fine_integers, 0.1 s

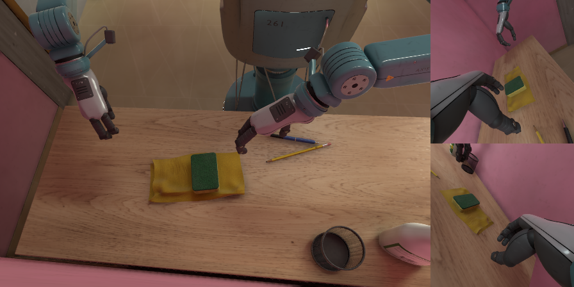R 490 -419 134, 0 0 -100, 94 34 0, 26, tips 15 26 125, 21 68 125, 4 68 125. L 519 -70 142, 4 -9 -100, -41 91 -10, 80, tips 15 1 125, 21 -94 126, 4 -94 125. Camera 794 -104 717, -41 -11 -91, -9 99 -8
49019,-41865,13373,17983,25756,88,2618,1506,2644,12453,2073,6752,12515,417,6773,12525,51933,-7041,14247,-6487,30456,-1491,8004,1494,89,12472,2109,-9430,12563,412,-9400,12536

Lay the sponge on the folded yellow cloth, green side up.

done
